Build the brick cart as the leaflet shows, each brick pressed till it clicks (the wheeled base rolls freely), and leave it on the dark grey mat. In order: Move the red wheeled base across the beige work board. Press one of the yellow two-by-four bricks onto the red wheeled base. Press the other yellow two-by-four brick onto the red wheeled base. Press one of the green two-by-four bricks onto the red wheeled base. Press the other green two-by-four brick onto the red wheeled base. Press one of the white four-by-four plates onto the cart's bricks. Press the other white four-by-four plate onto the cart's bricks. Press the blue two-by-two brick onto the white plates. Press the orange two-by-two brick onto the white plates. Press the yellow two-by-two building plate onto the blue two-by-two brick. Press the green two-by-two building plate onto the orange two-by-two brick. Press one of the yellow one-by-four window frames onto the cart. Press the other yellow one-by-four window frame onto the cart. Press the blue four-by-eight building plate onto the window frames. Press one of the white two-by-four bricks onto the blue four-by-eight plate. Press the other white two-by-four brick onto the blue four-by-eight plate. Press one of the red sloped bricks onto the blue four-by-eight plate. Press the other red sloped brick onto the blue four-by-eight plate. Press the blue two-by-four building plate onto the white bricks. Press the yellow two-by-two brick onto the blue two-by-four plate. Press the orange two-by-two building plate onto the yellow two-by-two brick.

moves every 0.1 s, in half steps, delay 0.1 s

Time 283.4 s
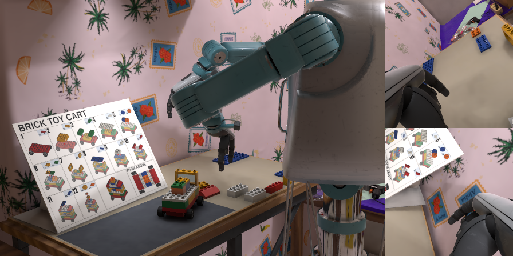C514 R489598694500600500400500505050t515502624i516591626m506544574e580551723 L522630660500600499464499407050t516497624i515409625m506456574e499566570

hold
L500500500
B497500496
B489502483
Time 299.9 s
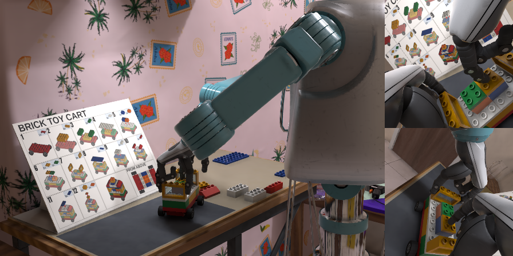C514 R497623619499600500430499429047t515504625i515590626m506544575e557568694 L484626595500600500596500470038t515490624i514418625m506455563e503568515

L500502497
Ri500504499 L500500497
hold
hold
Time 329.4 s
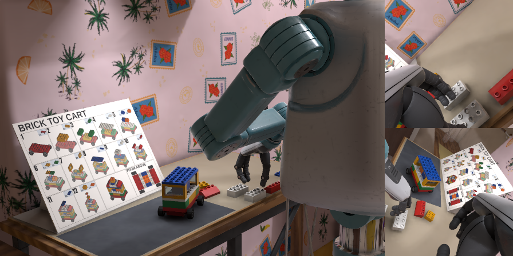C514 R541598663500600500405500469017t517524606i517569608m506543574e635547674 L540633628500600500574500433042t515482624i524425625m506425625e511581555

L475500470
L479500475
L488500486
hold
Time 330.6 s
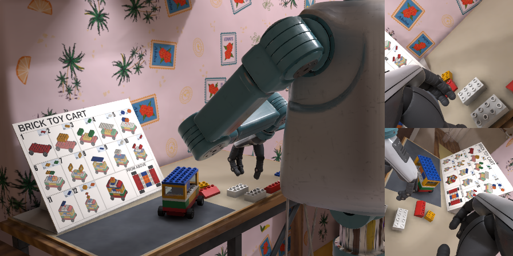C514 R541598663500600500405500469017t517524606i517569608m506543574e635547674 L535623622500600500574500433042t515482624i524425625m506425625e504579551

L500432500e492478517
L502454501e494484513
L502478501
hold
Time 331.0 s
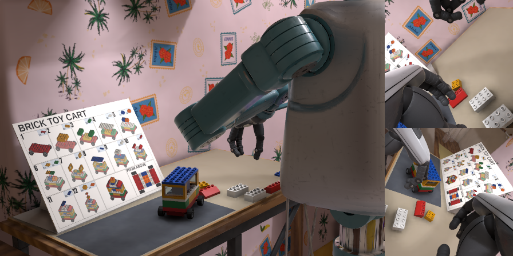C514 R541598663500600500405500469017t517524606i517569608m506543574e635547674 L535611622500600500574500433042t515482624i524425625m506425625e502575554

hold
hold
L508528509
L516556518
L521574525
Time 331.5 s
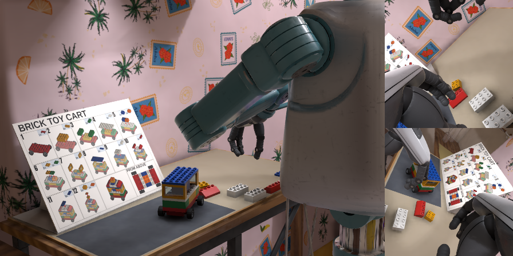C514 R541598663500600500405500469017t517524606i517569608m506543574e635547674 L535612623500600500574500433042t515482624i524425625m506425625e503575555

L521578525
L516574518e526518500
L510562510503502500500e515514497
L502536504
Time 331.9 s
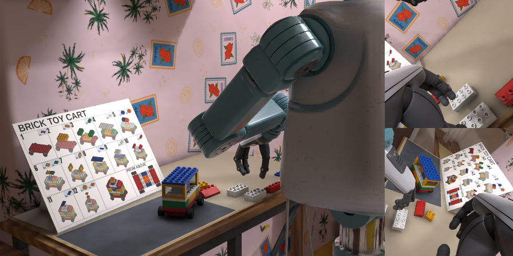C514 R541598663500600500405500469017t517524606i517569608m506543574e635547674 L540628628500600499574500433042t515482624i524425625m506425625e510580556

L500514500501500498500
hold
hold
hold
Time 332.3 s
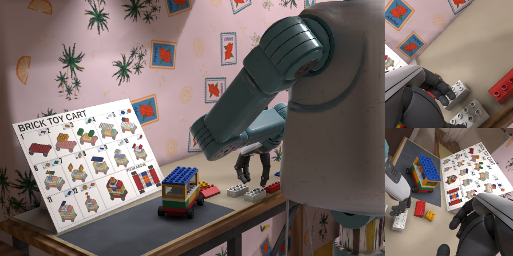C514 R541598663500600500405500469017t517524606i517569608m506543574e635547674 L540633628500600500574500432042t515482624i524425625m506425625e510581555

L502518501
L502538501500498500500
L502542501
L500532500
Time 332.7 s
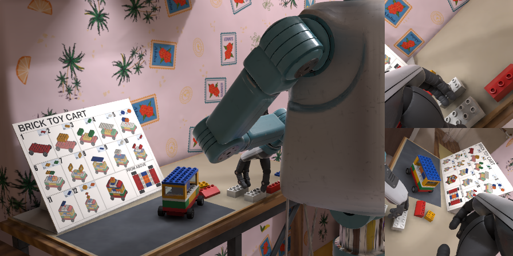C514 R541598663500600500405500469017t517524606i517569608m506543574e635547674 L540638628500600500574500433042t515482624i524425625m506425625e512582555

L500518500
L500506500
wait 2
Lt500495500i500505500m500505500
hold
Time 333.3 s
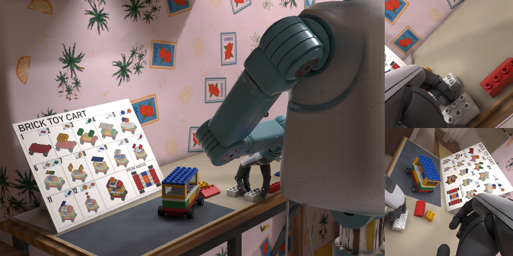C514 R541598663500600500405500469017t517524606i517569608m506543574e635547674 L540641628500600500574500433042t515482624i524425625m506425625e513584554

Li500505500m500505500
Lt500496500i500505500m500505500
Lt500496500i500505500m500505500
Li500505500m500505500
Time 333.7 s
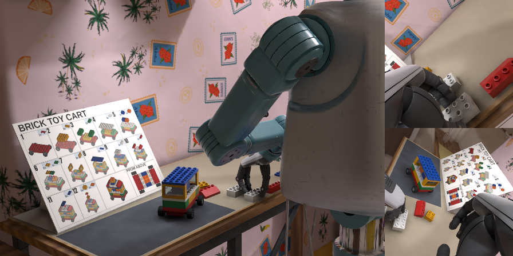C514 R541598663500600500405500469017t517524606i517569608m506543574e635547674 L540641628500600500574500433032t515477624i524430626m506430625e513584554

Lt500501500i500501500m500501500
Lt501487497i499506498m500506498
Lt503472491i498513496m499512495
Lt504462485i498518494m499517492
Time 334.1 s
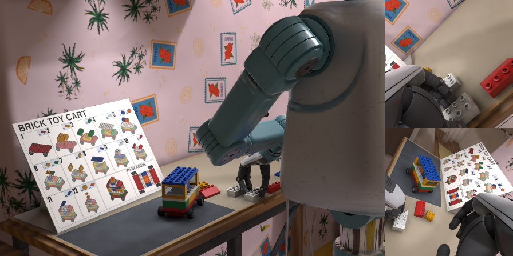C514 R541598663500600500405500469017t517524606i517569608m506543574e635547674 L540641628500600500574500433027t515476624i523434625m506433625e513584554

Lt504465486
Lt504465486i498519494m499518493
hold
Lt503465486
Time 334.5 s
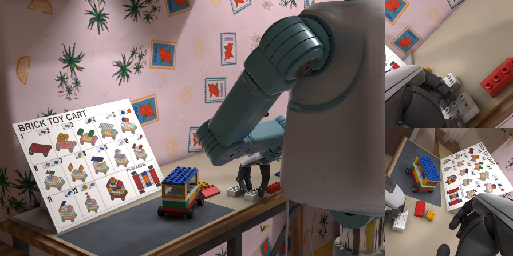C514 R541598663500600500405500469017t517524606i517569608m506543574e635547674 L540641628500600500574500433025t516474624i524434625m506434625e513584554

hold
L498496499500502500500
L492470497500510500500
L482442494500518500500e454474494
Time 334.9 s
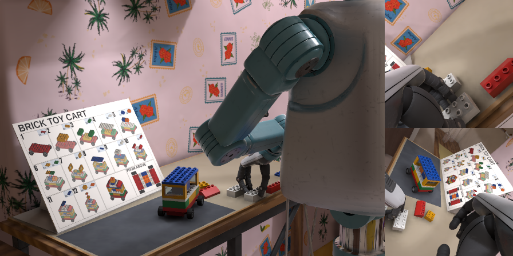C514 R541598663500600500405500469017t517524606i517569608m506543574e635547674 L540640628500600500573500432025t515474624i524434625m505434625e513583554

L465430490500532500500e428460482
L448428485500546500500e410450465
L435420479500552500500e400438452
L425414476498554499500
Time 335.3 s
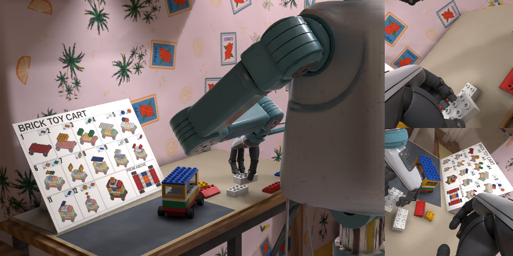C514 R541598663500600500405500469017t517524606i517569608m506543574e635547674 L532625626500600501553500415025t515474624i524434625m505434625e499576550

L419418474498556499500
L413430472498558499500
L402454469498556499500
L391476467498550499500
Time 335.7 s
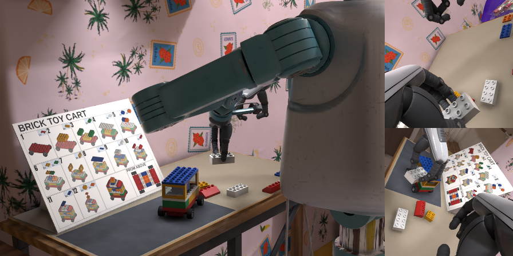C514 R541598663500600500405500469017t517524606i517569608m506543574e635547674 L514610620500600500514500401025t515474624i524434625m505434625e480560536

L394496467500544500500
L407508473501540498500
L432522480501536498500
L456530488500530500500e498492493
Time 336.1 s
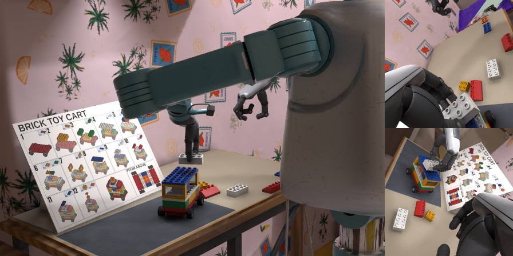C514 R541598663500600500405500469017t517524606i517569608m506543574e635547674 L493609614500600500483500402025t515474624i524434625m505434625e473550521

L479524494
L494508498500506500500
L501502498
hold
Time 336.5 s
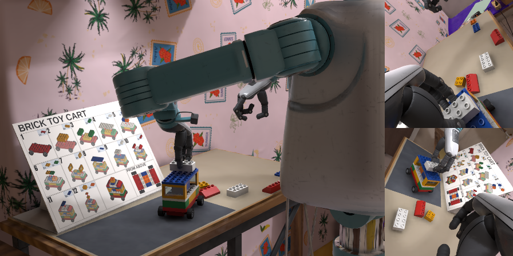C514 R541598663500600500405500469017t517524606i517569608m506543574e635547674 L490613612501600500472500404025t515474624i524434625m505434625e472550520

hold
L500504500
L497508500500502500500
L497508500
L500506500498502499500
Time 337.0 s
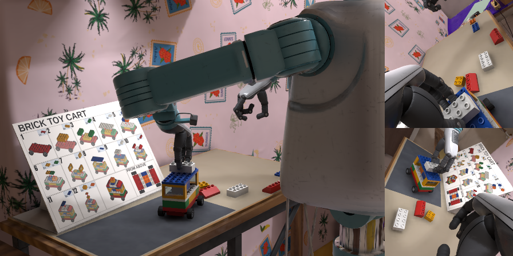C514 R541598663500600500405500469017t517524606i517569608m506543574e635547674 L489614612500600500471500404025t515474624i524434625m505434625e473550521

L500504500
L499506502
L499514502
L500520500
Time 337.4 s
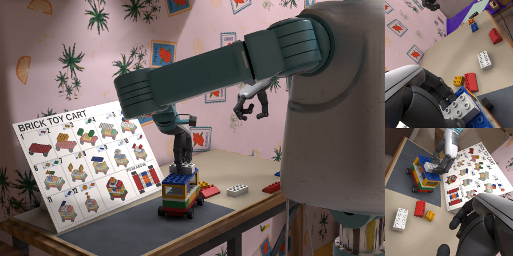C514 R541598663500600500405500469017t517524606i517569608m506543574e635547674 L489615613501600499471500404025t515474624i524434625m505434625e473550521

L500528497499500502500
L498536496
L498534493
hold
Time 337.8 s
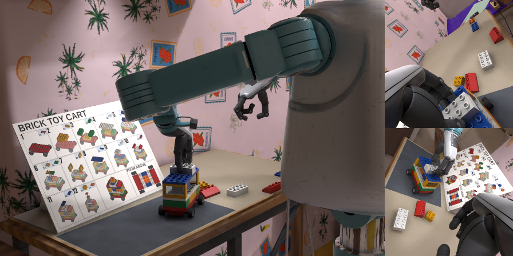C514 R542597663500600500405500469017t517524606i517569608m506543574e635547674 L490616614500600501471501404025t515474624i524434625m505434625e473551522

L496520492
L498512493
L498510496
hold
